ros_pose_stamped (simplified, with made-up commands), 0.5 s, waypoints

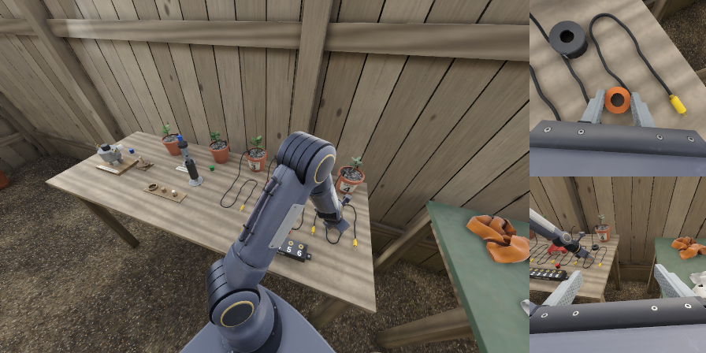R 299 -285 352, 75 56 -36, 60 -80 1, 110. L 551 142 20, 51 -11 -85, -20 -98 0, 39. Base. Head 46 43. Camera 30 59 696, 51 53 -68, 72 -70 0
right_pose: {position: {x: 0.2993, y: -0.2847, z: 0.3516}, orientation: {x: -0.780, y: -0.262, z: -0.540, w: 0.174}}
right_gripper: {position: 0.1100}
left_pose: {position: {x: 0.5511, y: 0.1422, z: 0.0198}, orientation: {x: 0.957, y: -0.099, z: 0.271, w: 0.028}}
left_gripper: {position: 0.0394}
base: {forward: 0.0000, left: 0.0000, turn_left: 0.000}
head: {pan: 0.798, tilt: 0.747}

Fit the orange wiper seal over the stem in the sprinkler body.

right_pose: {position: {x: 0.2993, y: -0.2847, z: 0.3517}, orientation: {x: -0.780, y: -0.262, z: -0.540, w: 0.175}}
left_pose: {position: {x: 0.5504, y: 0.1723, z: 0.0543}, orientation: {x: 0.966, y: -0.026, z: 0.258, w: 0.015}}
left_gripper: {position: 0.0301}
